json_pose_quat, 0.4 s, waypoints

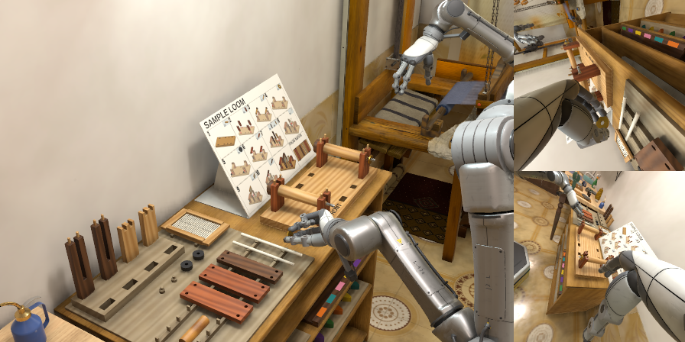R 648 -271 1002, -1 0 -100, 13 99 0, 104, tips 9 -10 133, 26 112 135, 6 113 135, -10 43 72. L 442 371 843, 76 49 -42, -50 86 10, 20, tips 16 -32 134, 26 -68 136, 7 -68 135, -11 -46 62. Base. Camera -424 1069 1678, 71 -49 -51, -58 -81 -2
{"right": {"position": [0.648, -0.271, 1.002], "rotation": [0.003, -0.063, -0.998, -0.002], "gripper": 0.104, "thumb": [0.009, -0.010, 0.133], "index": [0.026, 0.112, 0.135], "middle": [0.006, 0.113, 0.135], "ring": [-0.010, 0.043, 0.072]}, "left": {"position": [0.442, 0.371, 0.843], "rotation": [0.506, -0.192, 0.822, 0.177], "gripper": 0.020, "thumb": [0.016, -0.032, 0.134], "index": [0.026, -0.068, 0.136], "middle": [0.007, -0.068, 0.135], "ring": [-0.011, -0.046, 0.062]}, "base": [0.000, 0.000, 0.000]}

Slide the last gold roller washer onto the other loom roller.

{"right": {"position": [0.648, -0.270, 1.003], "rotation": [0.002, -0.063, -0.998, -0.001], "middle": [0.007, 0.113, 0.135], "ring": [-0.010, 0.043, 0.071]}, "left": {"position": [0.435, 0.226, 0.842], "rotation": [0.649, -0.065, 0.725, 0.222], "gripper": 0.005, "thumb": [0.016, -0.040, 0.132], "index": [0.025, -0.064, 0.134], "middle": [0.007, -0.066, 0.134], "ring": [-0.011, -0.045, 0.063]}}
